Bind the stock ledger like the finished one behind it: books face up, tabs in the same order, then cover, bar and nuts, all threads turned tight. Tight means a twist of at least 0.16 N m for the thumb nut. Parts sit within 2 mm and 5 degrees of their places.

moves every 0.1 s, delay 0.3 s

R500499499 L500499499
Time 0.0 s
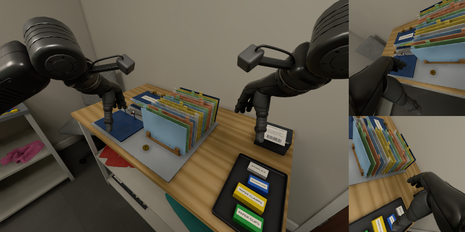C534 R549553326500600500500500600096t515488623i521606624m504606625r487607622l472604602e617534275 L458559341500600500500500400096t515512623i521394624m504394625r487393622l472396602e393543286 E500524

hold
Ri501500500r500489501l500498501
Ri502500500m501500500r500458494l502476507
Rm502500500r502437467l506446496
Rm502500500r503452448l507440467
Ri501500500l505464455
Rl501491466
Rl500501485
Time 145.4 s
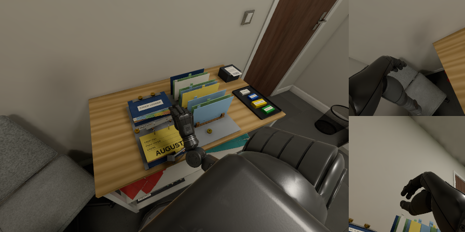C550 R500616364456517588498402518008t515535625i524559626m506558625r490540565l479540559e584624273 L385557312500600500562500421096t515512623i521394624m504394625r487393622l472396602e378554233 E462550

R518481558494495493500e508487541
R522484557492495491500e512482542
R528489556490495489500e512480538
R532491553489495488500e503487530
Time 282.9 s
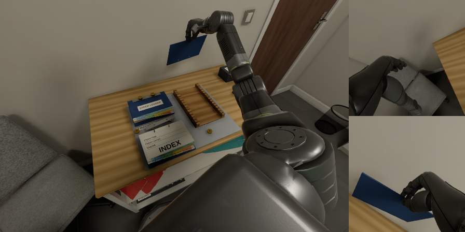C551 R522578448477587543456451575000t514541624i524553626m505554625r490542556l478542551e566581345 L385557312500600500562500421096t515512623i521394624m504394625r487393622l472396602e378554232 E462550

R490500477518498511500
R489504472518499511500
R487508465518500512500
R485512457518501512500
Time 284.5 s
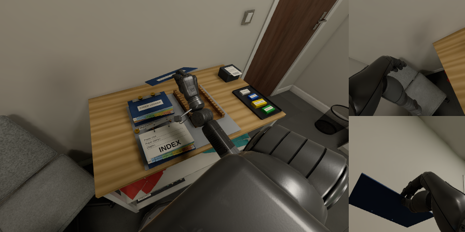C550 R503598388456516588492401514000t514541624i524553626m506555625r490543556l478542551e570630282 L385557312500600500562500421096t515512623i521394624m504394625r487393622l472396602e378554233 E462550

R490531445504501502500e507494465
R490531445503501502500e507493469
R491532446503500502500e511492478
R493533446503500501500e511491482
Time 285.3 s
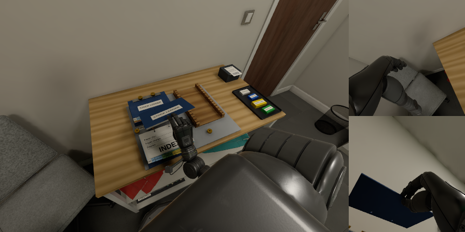C550 R498621346460503591499400503000t514541624i524553626m506555625r490543556l478542551e577626256 L385557312500600500562500421096t515512623i521394624m504394625r487393622l472396602e378554233 E462550

R497514479501499500500e501499499
R498507490e501500502
Re501500502
Rt502519492m500489494
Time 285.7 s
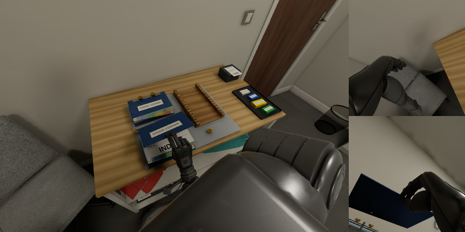C550 R497630331460501592500400501000t514542624i524553626m506555625r490543556l478542551e579623251 L385557312500600500562500421096t515512623i521394624m504394625r487393622l472396602e378554234 E462550

R500500500
R500501500501500501500
R500505499503500502500
R500509499504501504500
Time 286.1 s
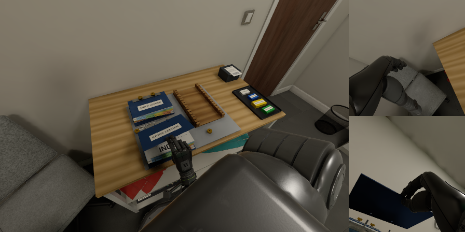C550 R497631329460501591499400501000t514542624i524553626m508555625r490543556l478542551e579623251 L385557312500600500562500421096t515512623i521394624m504394625r487393622l472396602e378554233 E462550

R501513499506501506500e488509512
R501515499507501507500e487510516
R501516499507501506500e486510519
R501516498507501506500e485509517
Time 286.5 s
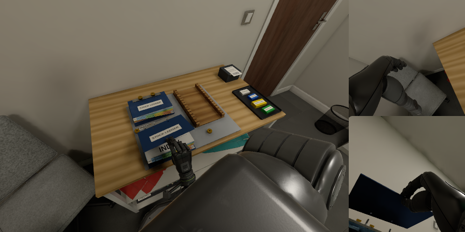C550 R497634329460496592503400497000t514542624i524553626m508555625r490543556l478542551e577625253 L385557312500600500562500421096t515512623i521394624m504394625r487393622l472396602e378554233 E462550

R502515498507501506500
R501513498506501506500
R500511499504500504500t503519492
R500509499502500502500
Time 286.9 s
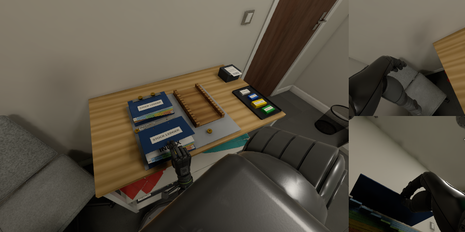C550 R498640328462484591512401487000t514542624i524553626m508555625r490543556l478542551e572628259 L385557312500600500562500421096t515512623i521394624m504394625r487393622l472396602e378554233 E462550

R501508500
R501507500
R500505500
R499504499
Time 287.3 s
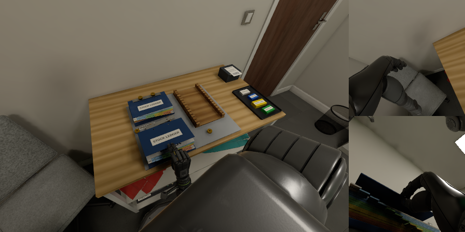C550 R498644327463477590516403482000t515542624i524554626m508555625r490543556l478542551e566631262 L385557312500600500562500421096t515512623i521394624m504394625r487393622l472396602e378554233 E462550

R501503500
R502503501
R502504501
R500503500
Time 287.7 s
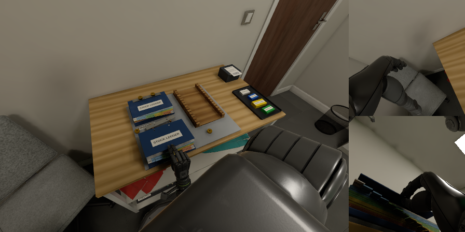C550 R498647327464478590516403482000t515542624i524553626m508555625r490543556l478542551e564632263 L385557312500600500562500421096t515512623i521394624m504394625r487393622l472396602e378554233 E462550

R499499500498500499500t503518493m497488494
R499495500495500498500
R500493501493500497500e515495494
R501494500492500496500e518494496
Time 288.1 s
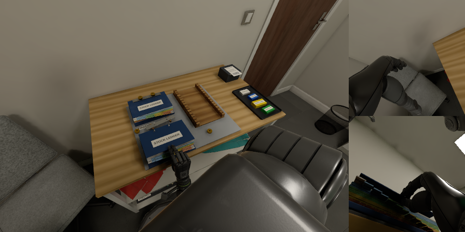C550 R498648327464478590516403483000t515542624i524554626m508555625r490543556l478542551e564632263 L385557312500600500562500421096t515512623i521394624m504394625r487393622l472396602e378554233 E462550

R501496500489500495500e522492497
R500497499487500494500e521491493
R500498500486500494500
R500498499488500495500
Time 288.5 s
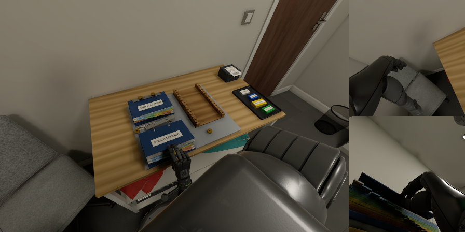C550 R498646327463489592512401492000t514541624i524553626m505555625r490543556l478542551e569630261 L385557312500600500562500421096t515512623i521394624m504394625r487393622l472396602e378554233 E462550

R501499500493500497500
hold
Rt503520492m501490495
hold
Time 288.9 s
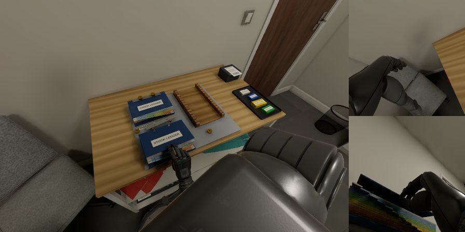C550 R498646327463508592504401510000t514541625i523553626m505554625r490543556l478542551e577626257 L385557312500600500562500421096t515512623i521394624m504394625r487393622l472396602e378554234 E462550

hold
hold
hold
R500500502
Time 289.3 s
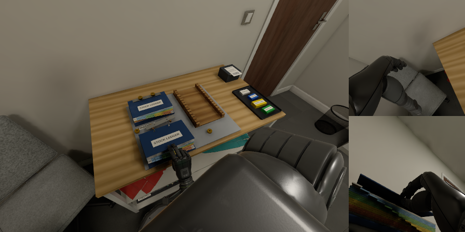C550 R498646327463509592504401511000t515541625i524553626m507554625r490543556l478542551e577626257 L385557312500600500562500421096t515512623i521394624m504394625r487393622l472396602e378554233 E462550

hold
hold
R500500501
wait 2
R500499501t501512496i499494498m499494497
R500498501t500502500i500499500m500499500
Rt500499500i500501500m500501500
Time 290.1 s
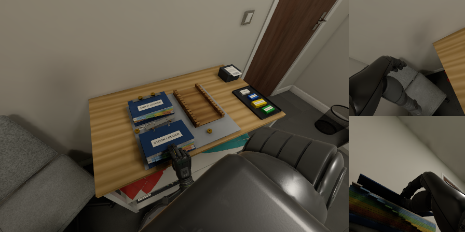C550 R498647328463508592504401510000t515541625i524553626m507554625r490543556l478542551e576626257 L385557312500600500562500421096t515512623i521394624m504394625r487393622l472396602e378554234 E462550

Rt500499500i499502500m500502500
R501499499t500499499i500502499m500502499
R502498497t500498500i500503500m500503500
R503498493t500497499i500504500
R504499490t500497499m500501500
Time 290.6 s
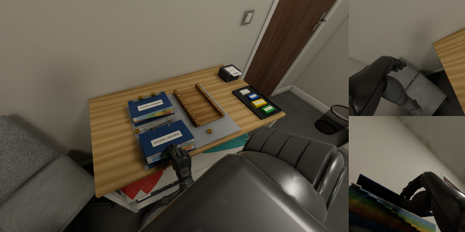C550 R498646328463508592504401511002t515538625i524554626m507555625r490543556l478542551e577626257 L385557312500600500562500421096t515512623i521394624m504394625r487393622l472396602e378554234 E462550

R505499488
R506497488
R505490489r500499502l500499501
R504484492499499500500t500497500i500504500m500504500r500497504l501497503
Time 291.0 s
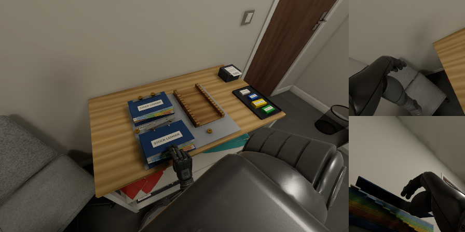C550 R499646325463508592504401511008t514535624i523558625m507558625r490543556l478542551e578625255 L385557312500600500562500421096t515512623i521394624m504394625r487393622l472396602e378554233 E462550

R501484501497496500500t501492501i500509500m500510501r500499505l501498506
R500488511495492500500t501492501i500509500m499510501r500499503l500500504
R498491520492488500500t500494500r500500502l500500503
R497490525490485499500r500500502
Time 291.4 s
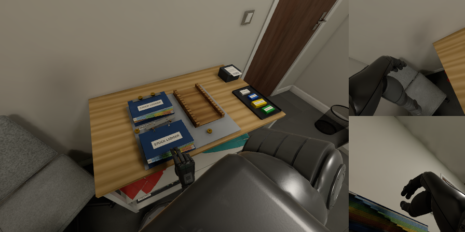C550 R501642321462510592504401512013t514532624i523561625m507560625r490541559l478540553e583622252 L385557312500600500562500421096t515512623i521394624m504394625r487393622l472396602e378554234 E462550

R496489528489484498500r500500502l500500502
R496488530490484497500r500500502l501500502e527485537
R495488531490483497500r500500502
R494488532489483496500r500500502
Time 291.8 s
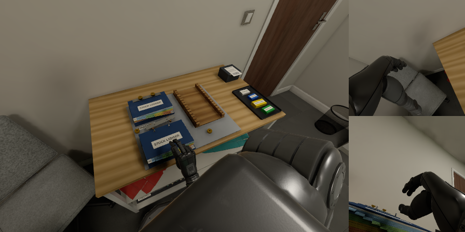C550 R500638328447520583500403523028t515525624i523568625m506569626r490541562l478540557e592617261 L385557312500600500562500421096t515512623i521394624m504394625r487393622l472396602e378554233 E462550

R493489532489484495500r500500502l500499501
R492489533490484494500
R492489535490485493500r500499501
R491490537490485491500
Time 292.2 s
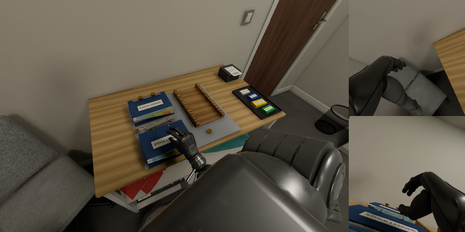C550 R497634340431534564488407536028t515525624i523568625m506569626r490541565l479540559e601610278 L385556312500600500562500421096t515512623i521394624m504394625r487393622l472396602e378554233 E462550

R489492538490486490500
R488494538490486489500
R488496536491488487500
R487498534491490485500
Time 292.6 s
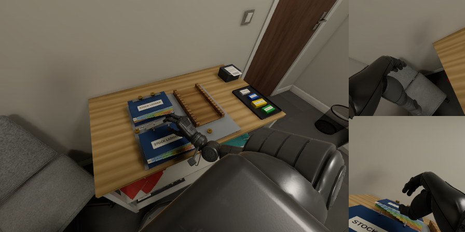C550 R494632351424547546473414543028t515525624i523568625m506569626r490540566l478539560e604604291 L385556312500600500562500421096t515512623i521394624m504394625r487393622l472396602e378554233 E462550

R487502530491493484500
R486503526492495483500
R487506519493497482500e472537495
R489507515493500481500e466545490
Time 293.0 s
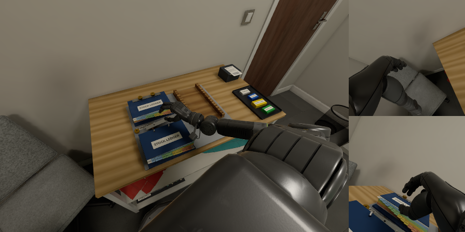C551 R489631365428564526452427548028t515525624i523568625m506569626r490540566l478539560e602594310 L385557312500600500562500421096t515512623i521394624m504394625r487393622l472396602e378554233 E462550

R491510510492504481500
R492510508493507481500
R492510504493509482500
R492509502494510483500
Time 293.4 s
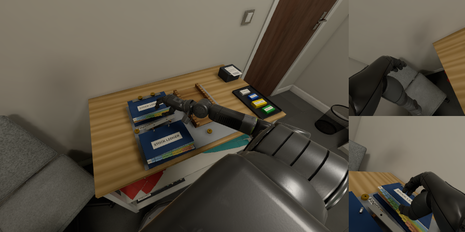C551 R484634373444582515434445552028t515525624i523568625m506569626r490540566l478539560e592604312 L385557312500600500562500421096t515512623i521394624m504394625r487393622l472396602e378554233 E462550

R493509499493511484500
R494508498494512485500
R494508498494513486500
R495507497494514487500
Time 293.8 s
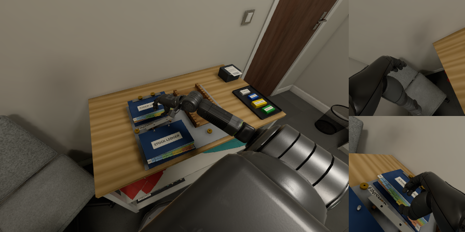C551 R482639376469595510430470565028t515525624i523568625m506569626r490540566l478539560e577615314 L385557312500600500562500421096t515512623i521394624m504394625r487393622l472396602e378554233 E462550

R496505497494514488500
R497504497495513490500
R497504498496510492500
R498503497497508494500
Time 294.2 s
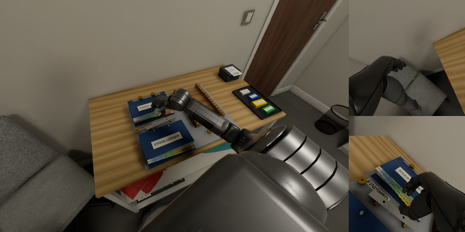C551 R481643375487599506438487577028t515525624i523568625m506569626r490540566l478539560e568618316 L385557312500600500562500421096t515512623i521394624m504394625r487393622l472396602e378554233 E462550

R499501498498505496500
hold
hold
hold
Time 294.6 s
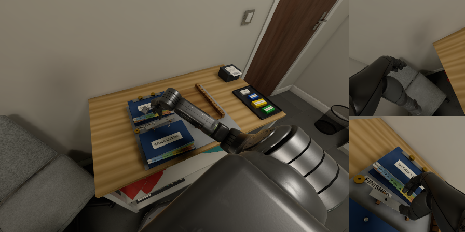C551 R480645374499600501450499586028t515525624i523568625m506569626r490540566l478539560e560619317 L385557312500600500562500421096t515512623i521394624m504394625r487393622l472396602e378554233 E462550

hold
hold
R501499498
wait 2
R500498499
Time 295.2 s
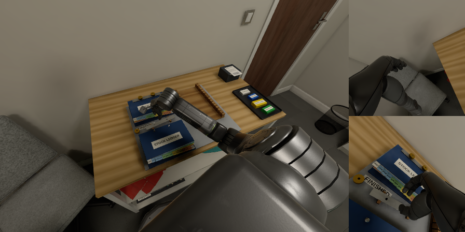C551 R480645374500600500451500587028t515525624i523568625m506569626r490540566l478539560e558619317 L385557312500600500562500421096t515512623i521394624m504394625r487393622l472396602e378554233 E462550

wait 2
R501508497
R501518496
R501525496
R501526498
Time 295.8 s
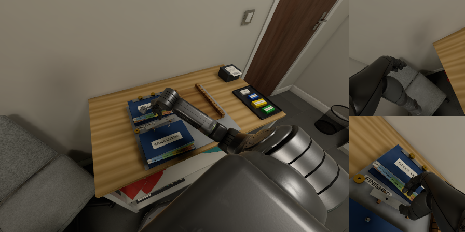C551 R480645374500600500451500587028t515525624i523568625m506569626r490540566l478539560e559620317 L385557312500600500562500421096t515512623i521394624m504394625r487393622l472396602e378554233 E462550

R501521499
R501515499
R501510499
R500508499
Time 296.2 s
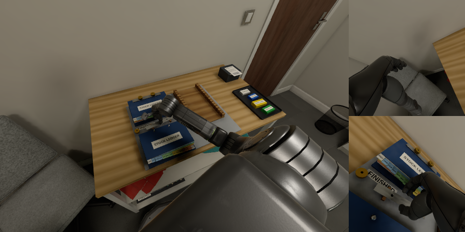C551 R480655373500600500451500587028t515525624i523568625m506569626r490540566l478539560e559621314 L385557312500600500562500421096t515512623i521394624m504394625r487393622l472396602e378554233 E462550

R500505499
hold
hold
hold
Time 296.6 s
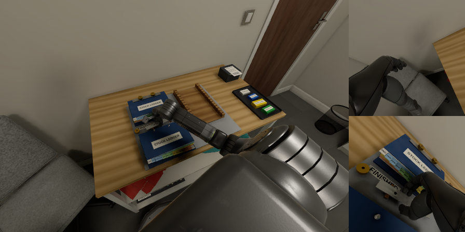C550 R480659373500600500451500587028t515525624i523568625m506567625r490540566l478539560e560622313 L385557312500600500562500421096t515512623i521394624m504394625r487393622l472396602e378554233 E462550

Rm500502500
Rt500502500i500497500m500498500
Rt500505500i500495500m500495500
Ri500495500
Rt500504500i500494500m500495500
Rt501504499i500497499m500498499
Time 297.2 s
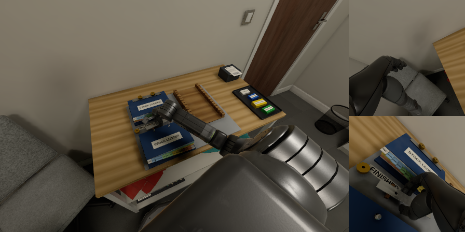C551 R480659373500600500451500587027t515525624i523568626m506568625r490540566l478539560e560622312 L385557312500600500562500421096t515512623i521394624m504394625r487393622l472396602e378554233 E462550

Rt501513496i499494497m500494497r500501498l501501498
Rt502521493i499491497m500491496r500500497
Rt502522493i498490497m500490496r500500497l501501497
R500497500t502522493i498489497m499489496r500500497
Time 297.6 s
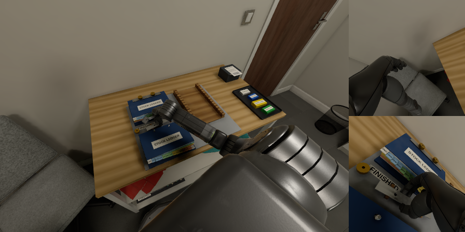C551 R480659373500600500451500587021t515528624i524563626m506564626r490540566l478539560e560622312 L385557312500600500562500421096t515512623i521394624m504394625r487393622l472396602e378554233 E462550

R500490500r500500497l500500498
R500482499r500500497l500500498
R501473499r500500497l500500498
R501467498
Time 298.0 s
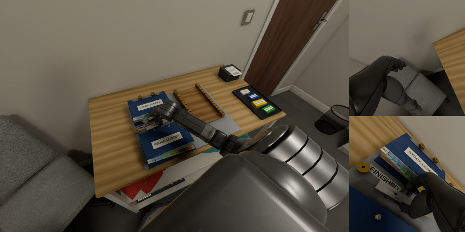C551 R480659373500600500451500587019t515530624i523563625m506564625r490540562l479540556e559622312 L385557312500600500562500421096t515512623i521394624m504394625r487393622l472396602e378554233 E462550

R501463491500501500500r500501497l500501498
R502463482500503500500
R503473471500505500500
R504486466500506500500r500501499l500501498
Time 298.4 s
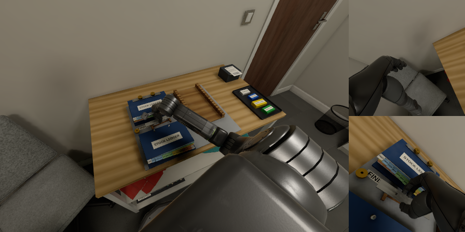C551 R480651373500600500451500587018t515530624i523563625m506564625r490540559l479540554e559621314 L385557312500600500562500421096t515512623i521394624m504394625r487393622l472396602e378554233 E462550

R503498470500505500500
R502505481500504500500
R501505491r499501499
hold
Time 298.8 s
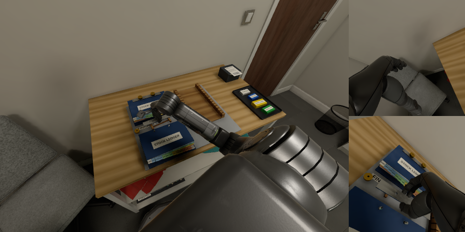C551 R481640362500600500457500590018t515530624i523563625m506564625r490542557l478541551e560623312 L385557312500600500562500421096t515512623i521394624m504394625r487393622l472396602e378554233 E462550

R500499500
hold
hold
R503502494500499500500
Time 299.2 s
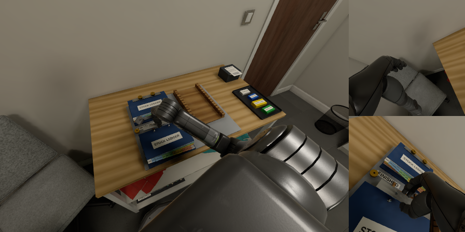C551 R482642359500600500460500591018t515530624i523563625m506564625r490542556l478542551e560624310 L385557312500600500562500421096t515512623i521394624m504394625r487393622l472396602e378554233 E462550

R505505490501498500500
R505507490501498500500
R502507494
R501505497
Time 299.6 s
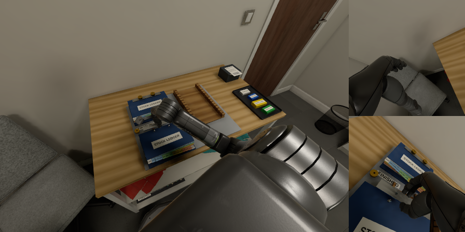C551 R482643358500600500459500591018t515530624i523563625m506564625r490542556l478542551e562624309 L385557312500600500562500421096t515512623i521394624m504394625r487393622l472396602e378554233 E462550

R500503499500499500500
R500502501500498500500
R500501501500498500500
R501500500500500500500
